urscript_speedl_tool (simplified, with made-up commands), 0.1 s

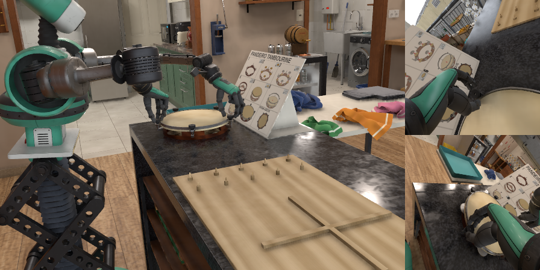R -196 377 1438, 3 100 3, 57 -4 82, 16, tips 15 31 124, 24 61 125, 6 64 125, -10 43 56, -22 42 51. L 81 374 1429, 3 100 -2, -88 4 47, 33, tips 15 -23 124, 24 -71 125, 6 -72 125, -10 -40 60, -22 -40 55. Base. Camera 444, -2 30 95, 100 6 0

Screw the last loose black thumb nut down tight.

right: speedl(in_tool([0.000, 0.000, 0.000, 0.00, 0.00, 0.00]), a=5)
right: rq_move(252)
right: set_thumb([0.000, 0.000, 0.000])
right: set_index([0.000, 0.000, 0.000])
right: set_middle([0.000, 0.000, 0.000])
right: set_ring([0.000, 0.000, 0.000])
right: set_little([0.000, 0.000, 0.000])
left: speedl(in_tool([0.000, 0.000, 0.000, 0.02, -0.08, -1.67]), a=5)
left: rq_move(165)
left: set_thumb([0.000, 0.000, 0.000])
left: set_index([0.000, 0.000, 0.000])
left: set_middle([0.000, 0.000, 0.000])
left: set_ring([0.000, 0.000, 0.000])
left: set_little([0.000, 0.000, 0.000])
set_base([0.000, 0.000, 0.00])
